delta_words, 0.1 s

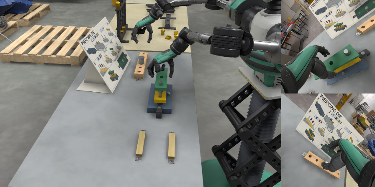R 14 582 1538, 1 100 -1, -100 1 5, 48, tips 15 16 124, 24 79 125, 6 78 125, -10 41 66, -22 39 60. L 99 640 1256, 0 100 -2, 100 0 -10, 67, tips 15 -6 125, 24 -88 126, 7 -88 125, -10 -41 63, -22 -39 56. Base. Camera 782, 0 51 86, 100 0 0

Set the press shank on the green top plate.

R left 2 down 28 away 27 cw 1 open 4t500498500i500502500m500502500r500500500l500500500 L right 1 up 33 near 20 ccw 2 close 1t500500500i500500500m500500500r500500502l500499501 B500500500
